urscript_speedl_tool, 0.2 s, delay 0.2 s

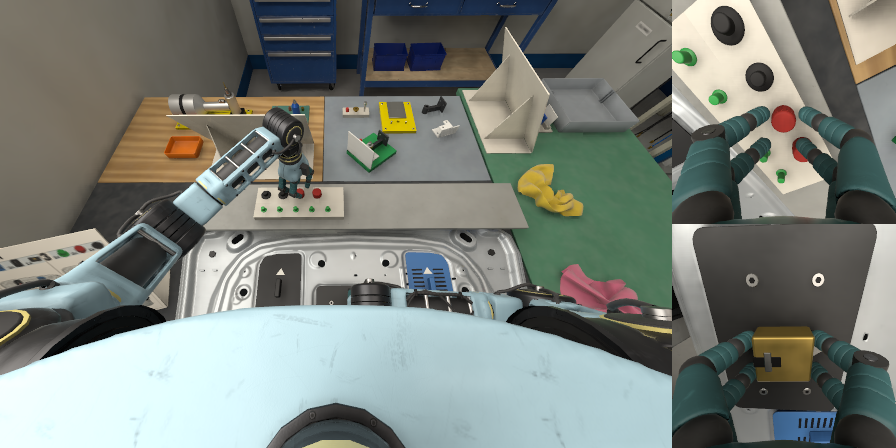R 57 610 38, 0 100 1, -1 -1 100, 49, tips 19 -33 131, 19 32 131, -19 32 131, -19 -34 131. L -116 571 400, -1 100 0, 49 0 87, 27, tips 19 22 131, 19 -21 131, -19 -22 131, -19 21 131. Base. Head 0 64. Camera 634, 0 90 43, 100 0 0

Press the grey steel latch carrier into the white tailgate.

speedl(in_tool([0.000, -0.005, 0.007, 0.00, 0.00, 0.00]), a=5) # right
rq_move(175) # right
set_thumb([0.000, 0.000, 0.000]) # right
set_index([0.000, 0.000, 0.000]) # right
set_middle([0.000, 0.000, 0.000]) # right
set_ring([0.000, 0.000, 0.000]) # right
speedl(in_tool([0.000, 0.000, 0.000, 0.00, 0.00, 0.00]), a=5) # left
rq_move(194) # left
set_thumb([0.000, 0.000, 0.000]) # left
set_index([0.000, 0.000, 0.000]) # left
set_middle([0.000, 0.000, 0.000]) # left
set_ring([0.000, 0.000, 0.000]) # left
set_base([0.000, 0.000, 0.00])
set_head([0.00, 0.00])
